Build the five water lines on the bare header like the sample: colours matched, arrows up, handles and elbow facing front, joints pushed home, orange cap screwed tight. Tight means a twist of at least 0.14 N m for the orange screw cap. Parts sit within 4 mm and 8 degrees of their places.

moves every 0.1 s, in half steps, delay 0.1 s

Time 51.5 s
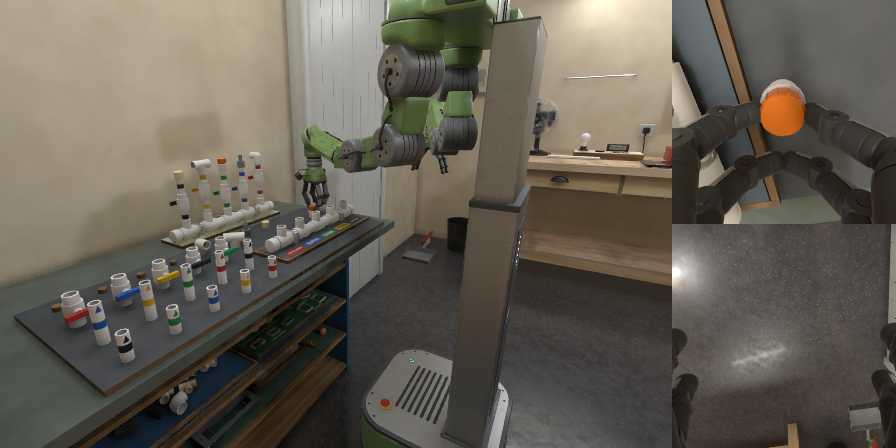C518 R604561643500600500425500567126t518426647i518574647m482574647r482426647e597525570 L478582572500600500430500571023t518518646i518479646m482494642r482506642e517528505

L490492469500498500500
L479488441500496500500
L468484417500494500500
L461480405500494500500
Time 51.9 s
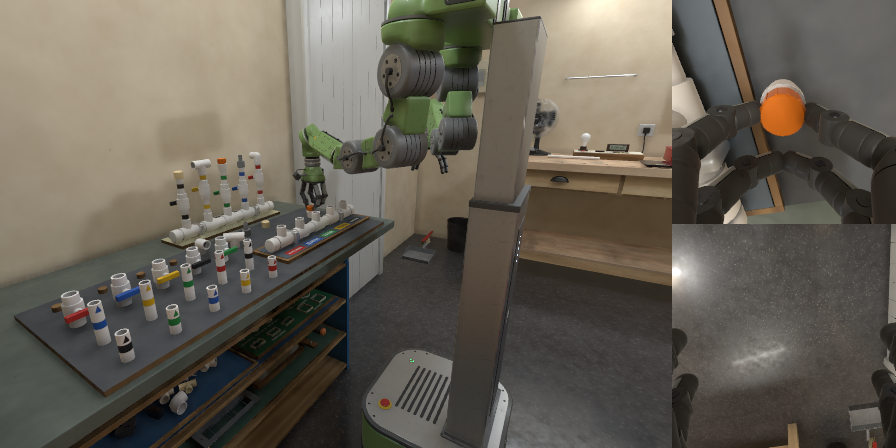C518 R603561643500600500425500567126t518426647i518574647m482574647r482426647e597525570 L476581566500600500429500570023t518518646i518479646m482494642r482506642e517529501

L453478398500492500500
L446480402500490500500
L439480406498490500500
L434480412498490499500
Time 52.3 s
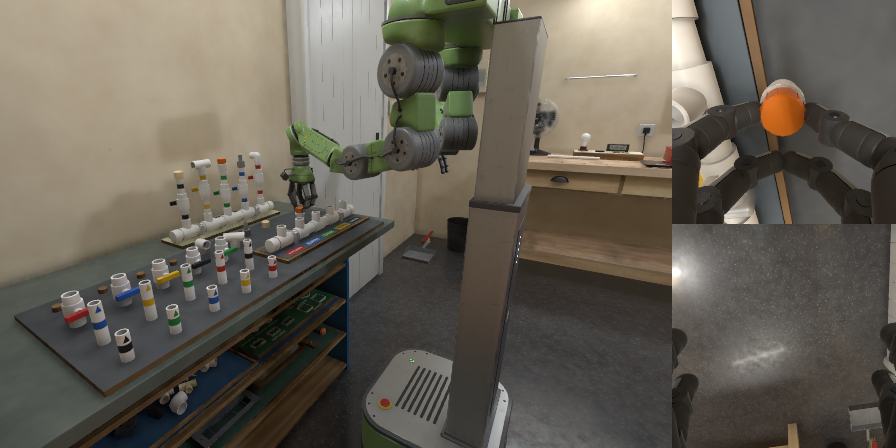C518 R603561643500600500425500567126t518426647i518574647m482574647r482426647e597525570 L467577547500600501425499566023t518518646i518479646m482494642r482506642e518530490

L430478413498490499500
L432480410498490500500
L437480407499488502500
L442480403498488500500
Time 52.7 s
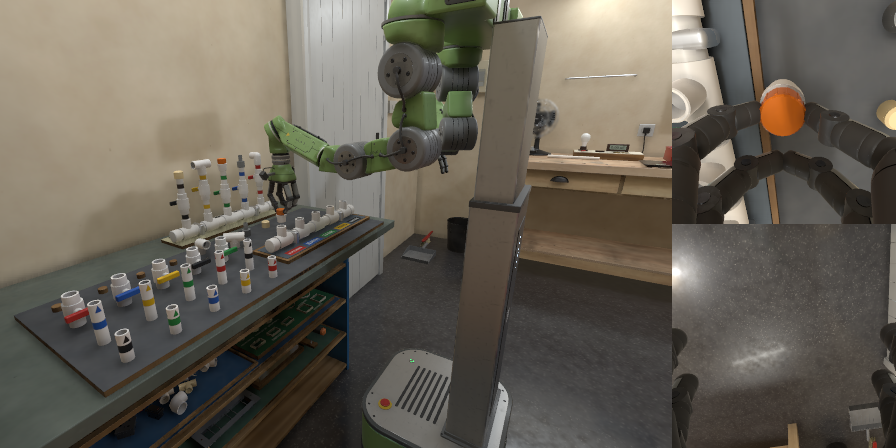C518 R603561643500600500425500567126t518426647i518574647m482574647r482426647e598525571 L453573529501600501420500561023t518518646i518479646m482494642r482506642e513529484

L446480402500488500500
L450480401500488500500
L457482397498488500500
L461482396499488502500
